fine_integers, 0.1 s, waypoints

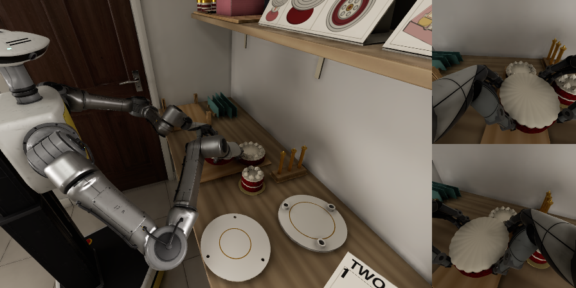R 631 -277 114, 7 50 -86, 99 -15 -1, 91, tips 10 -1 134, 23 108 135, 6 104 135, -11 102 131. L 628 -166 114, 10 -50 -86, -98 -21 0, 91, tips 10 1 135, 23 -107 135, 6 -105 135, -11 -102 131. Base. Camera 178 -863 709, 46 67 -58, 81 -58 -2
63112,-27727,11431,-20771,-17766,-5620,9073,1013,-86,13434,2316,10799,13535,644,10416,13537,-1124,10237,13128,62803,-16555,11389,21343,-17301,5774,9094,1009,99,13454,2290,-10682,13550,643,-10548,13529,-1127,-10229,13127,0,0,0

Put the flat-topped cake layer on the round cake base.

66156,-30373,15061,-21238,-17353,-5829,7601,813,812,13425,2516,9739,13637,644,10268,13537,-1124,10090,13128,66312,-19599,15123,20708,-17807,5701,7614,896,-143,13504,2472,-10201,13690,641,-10558,13527,-1131,-10225,13129,-2,-1,0
